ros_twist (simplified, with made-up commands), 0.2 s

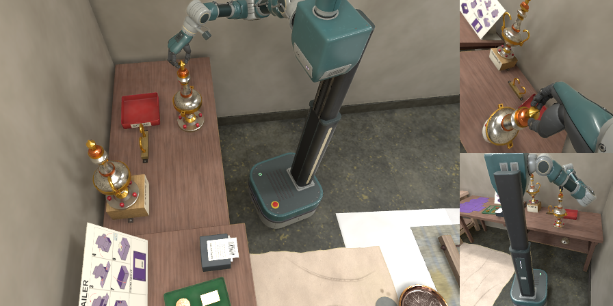R 472 -307 1131, 0 0 -100, 99 14 0, 22, tips 14 27 124, 24 64 125, 6 64 125, -10 43 56, -22 42 51. Base. Camera 669 760 2165, -19 -48 -86, -93 36 0

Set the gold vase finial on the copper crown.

twist: {linear: {x: 0.005, y: -0.002, z: 0.000}, angular: {x: 0.00, y: 0.00, z: -1.99}}
gripper: {position: 0.007}
thumb: {thumb_x: 0.006, thumb_y: -0.004, thumb_z: 0.004}
index: {index_x: 0.000, index_y: 0.000, index_z: 0.000}
middle: {middle_x: 0.000, middle_y: 0.000, middle_z: 0.000}
ring: {ring_x: 0.000, ring_y: 0.000, ring_z: 0.000}
little: {little_x: 0.000, little_y: 0.000, little_z: 0.000}
cmd_vel: {linear: {x: 0.000, y: 0.000}, angular: {z: 0.00}}
